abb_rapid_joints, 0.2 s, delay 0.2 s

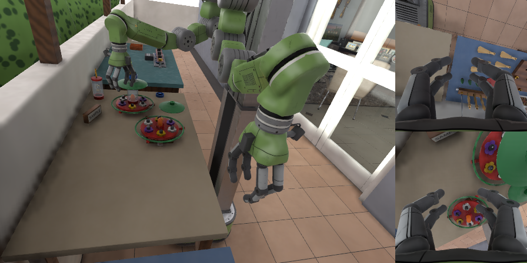R joints -25 -15 73 49 129 137 -79, 460 -20 215, -1 0 -100, -62 -79 0, 62, tips 18 -39 146, 18 39 146, -18 39 147, -18 -39 147. L joints 83 -2 74 42 62 -150 -99, 135 655 283, 0 0 -100, -21 98 0, 36, tips 18 26 147, 18 -26 147, -18 -26 147, -18 26 147. Torso joints 847. Base. Camera 343 943 611, -22 -81 -54, -97 18 13
T_ROB_R: MoveAbsJ [-24.6,-15.3,73.0,49.4,128.7,137.0,-79.0], vmax, fine, tool0;
T_ROB_R: g_MoveTo 61.7;
T_ROB_R: Set_thumb [18.3,-38.6,146.2];
T_ROB_R: Set_index [18.4,39.1,146.5];
T_ROB_R: Set_middle [-18.4,38.7,146.6];
T_ROB_R: Set_ring [-18.4,-38.7,146.5];
T_ROB_L: MoveAbsJ [83.4,-2.3,74.0,42.1,62.2,-150.1,-99.4], vmax, fine, tool0;
T_ROB_L: g_MoveTo 36.2;
T_ROB_L: Set_thumb [18.4,26.2,146.8];
T_ROB_L: Set_index [18.4,-26.0,147.1];
T_ROB_L: Set_middle [-18.4,-26.4,146.6];
T_ROB_L: Set_ring [-18.4,26.1,146.9];
Set_torso [846.5];
Set_base [0.0,0.0,0.0];

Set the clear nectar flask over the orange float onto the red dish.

T_ROB_R: MoveAbsJ [-12.8,-1.1,65.3,40.5,131.6,132.4,-84.1], vmax, fine, tool0;
T_ROB_R: g_MoveTo 61.8;
T_ROB_R: Set_thumb [18.3,-38.7,146.2];
T_ROB_R: Set_index [18.4,39.0,147.2];
T_ROB_R: Set_middle [-18.4,38.8,146.6];
T_ROB_R: Set_ring [-18.4,-39.1,146.6];
T_ROB_L: MoveAbsJ [83.4,-2.4,74.1,42.1,62.2,-150.1,-99.5], vmax, fine, tool0;
T_ROB_L: Set_thumb [18.4,26.1,146.9];
T_ROB_L: Set_index [18.4,-26.5,147.1];
T_ROB_L: Set_middle [-18.4,-26.5,146.5];
T_ROB_L: Set_ring [-18.4,25.8,146.8];
Set_base [0.2,-0.1,0.0];
